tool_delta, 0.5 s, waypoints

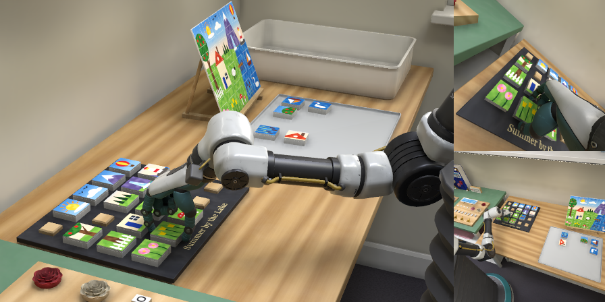R -84 659 1086, 0 100 0, -93 0 37, 34, tips 15 13 124, 15 80 126, 7 45 63, -10 43 57, -22 42 52. Base. Camera 686, 1 42 91, 100 -3 0

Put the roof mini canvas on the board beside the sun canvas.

R500499482500500500501t500500500i501501500m500499510r500499506l501496505 B500500500
